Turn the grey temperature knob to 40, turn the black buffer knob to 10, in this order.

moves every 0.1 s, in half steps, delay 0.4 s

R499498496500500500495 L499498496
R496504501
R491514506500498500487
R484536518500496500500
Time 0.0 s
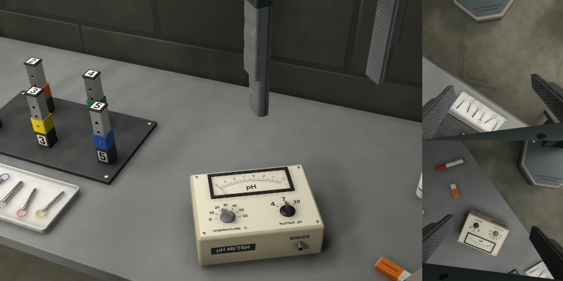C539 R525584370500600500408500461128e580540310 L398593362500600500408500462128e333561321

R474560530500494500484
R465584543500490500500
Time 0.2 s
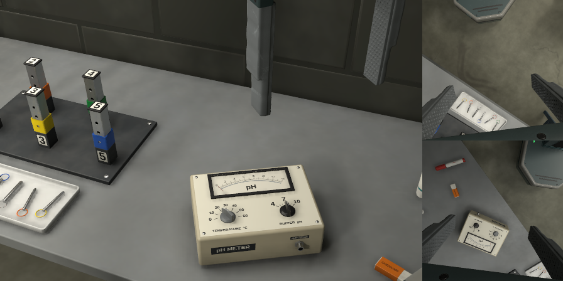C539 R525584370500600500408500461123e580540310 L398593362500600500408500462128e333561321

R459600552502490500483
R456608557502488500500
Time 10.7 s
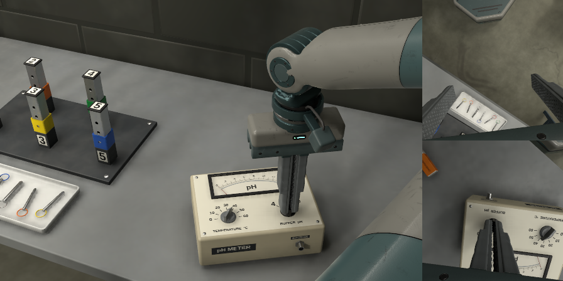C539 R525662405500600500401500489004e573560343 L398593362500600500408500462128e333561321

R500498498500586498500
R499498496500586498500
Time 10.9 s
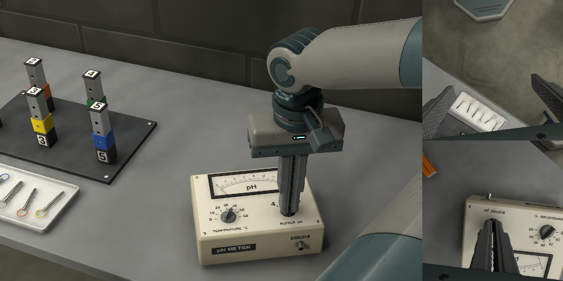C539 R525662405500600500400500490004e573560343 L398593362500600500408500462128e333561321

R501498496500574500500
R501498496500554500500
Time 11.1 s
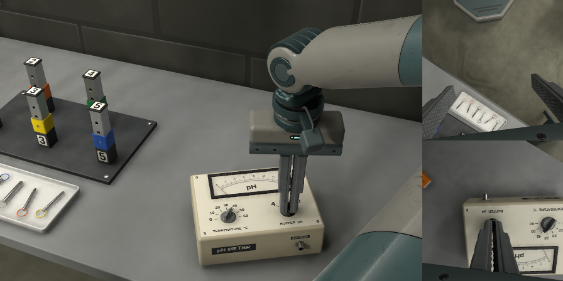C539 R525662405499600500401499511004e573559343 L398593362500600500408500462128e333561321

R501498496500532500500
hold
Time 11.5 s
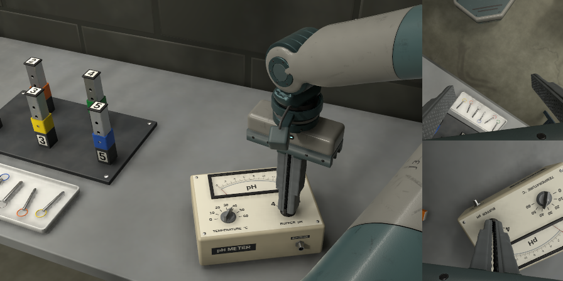C539 R525662405500600500414500550004e570555344 L398593362500600500408500462128e333561321

hold
R500498498500500500528
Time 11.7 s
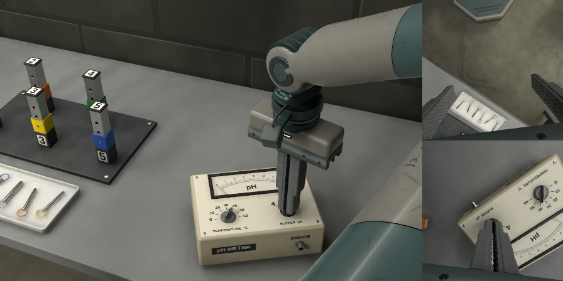C539 R525662405500600500421500561004e569554344 L398593362500600500408500462128e333561321

hold
R500496498
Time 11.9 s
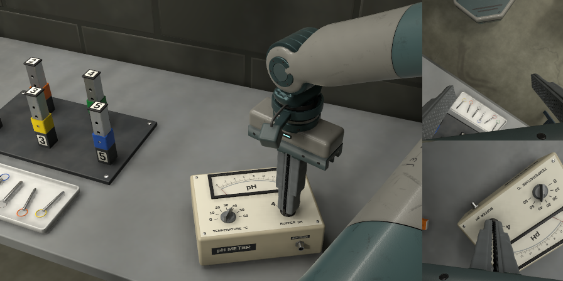C539 R525662405500600500422500562004e569554344 L398593362500600500408500462128e333561321

hold
R499486496500498500519e492490502
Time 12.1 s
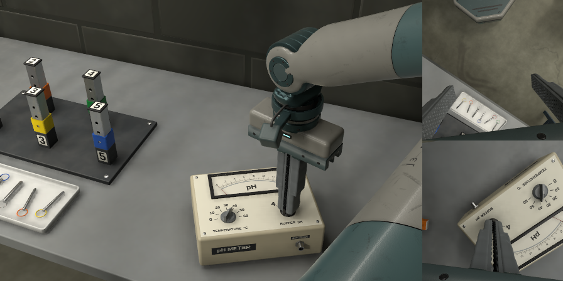C539 R525662405500600500422500562005e569554344 L398593362500600500408500462128e333561321

R499466494e493482495
R498438490500500500538e498472482
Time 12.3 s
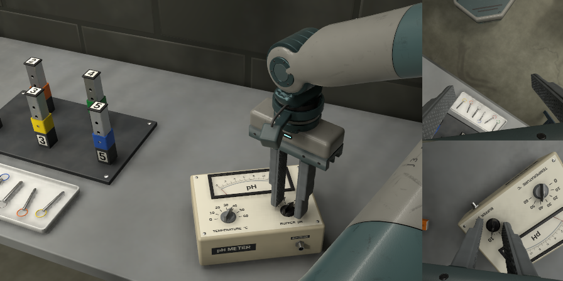C539 R525663405500600500422500562032e569554344 L398593362500600500408500462128e333561321

R494406483
R493388471500500500540
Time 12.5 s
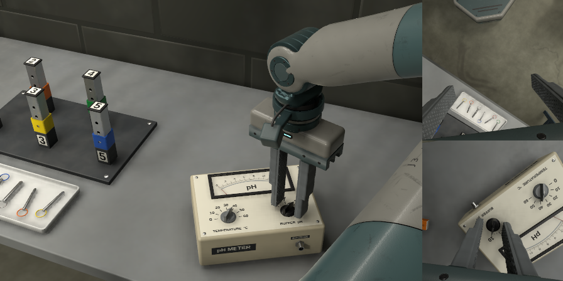C539 R525662405500600500422500562032e569554344 L398593362500600500408500462128e333561321

R488382456500500500539
R487390443
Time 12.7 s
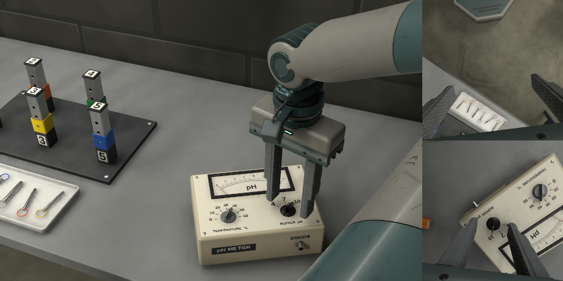C539 R525660405500600500421500562065e569553343 L398593362500600500408500462128e333561321

R484406438
R485428442
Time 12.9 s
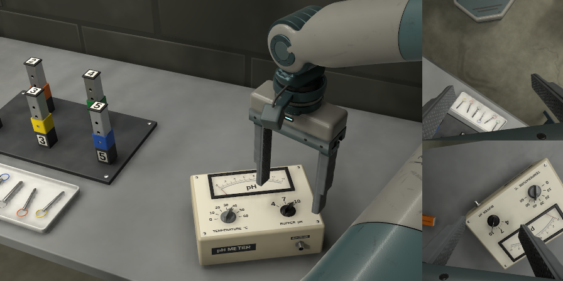C539 R525654404500600500422500562089e569550341 L398593362500600500408500462128e333561321

R487450452
R493470469
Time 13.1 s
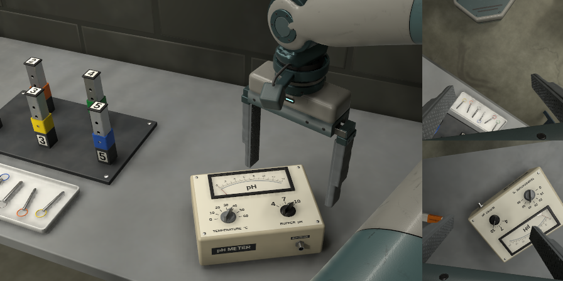C539 R524642400499600500422499562128e571546336 L398593362500600500408500462128e333561321

R496484482
hold
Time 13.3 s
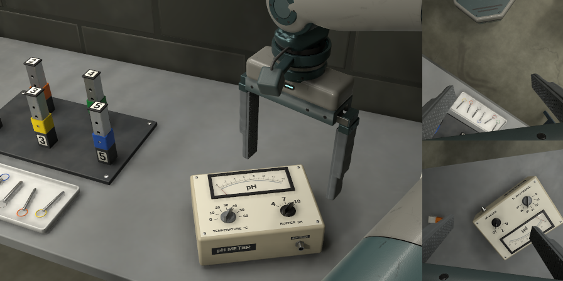C539 R523636397499600501422499562128e572543330 L398593362500600500408500462128e333561321

hold
R499498496
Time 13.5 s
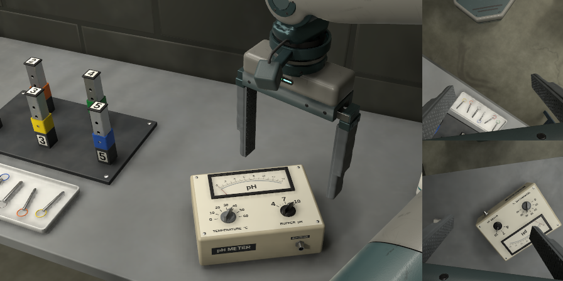C539 R522631392500600501422499562128e573541327 L398593362500600500408500462128e333561321

hold
hold
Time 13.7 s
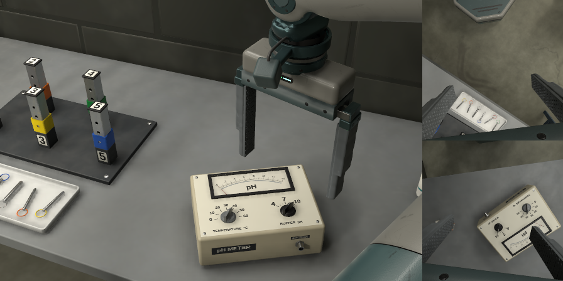C539 R522630391500600500422500562128e573540325 L398593362500600500408500462128e333561321

hold
hold
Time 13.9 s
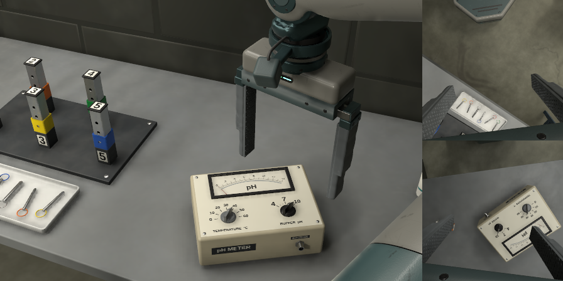C539 R522630390500600500422500562128e573540325 L398593362500600500408500462128e333561321

hold
hold
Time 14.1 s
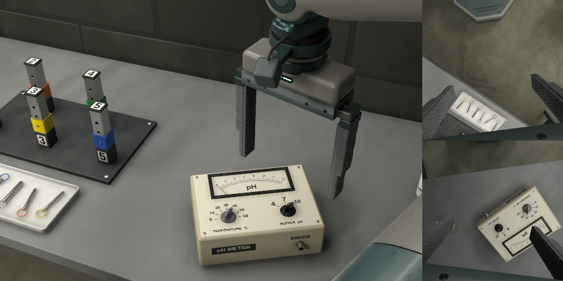C539 R522630390500600500422500562128e573540325 L398593362500600500408500462128e333561321

hold
hold
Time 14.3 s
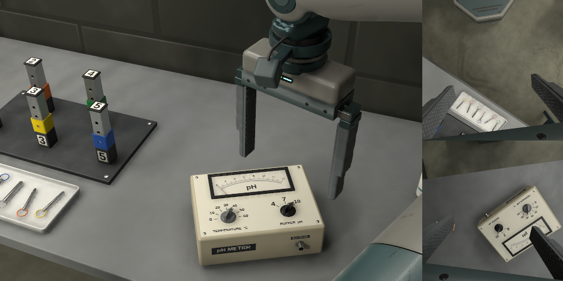C539 R522630390500600500422500562128e573540325 L398593362500600500408500462128e333561321

hold
hold
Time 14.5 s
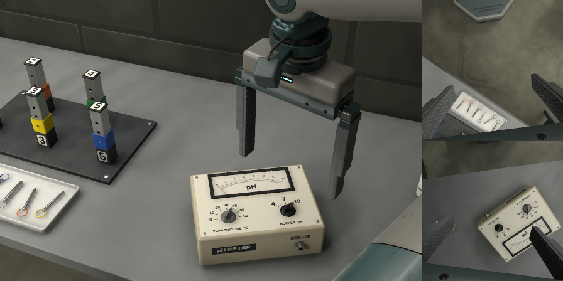C539 R522630390500600500422500562128e573540325 L398593362500600500408500462128e333561321

done
